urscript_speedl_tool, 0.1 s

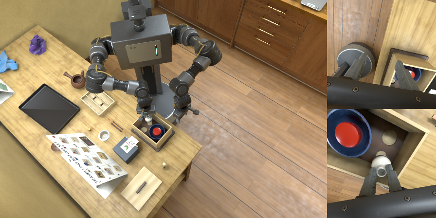R -163 1334 653, 0 100 0, -100 0 5, 22. L 47 1272 612, 1 100 0, -64 0 -77, 61. Base. Camera 1453, -4 88 47, 100 5 0

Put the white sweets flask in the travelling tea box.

speedl(in_tool([0.000, -0.002, 0.069, 0.00, 0.00, 0.00]), a=5) # right
rq_move(213) # right
speedl(in_tool([0.000, 0.000, 0.000, 0.00, 0.00, 0.00]), a=5) # left
rq_move(115) # left
set_base([0.000, 0.000, 0.00])
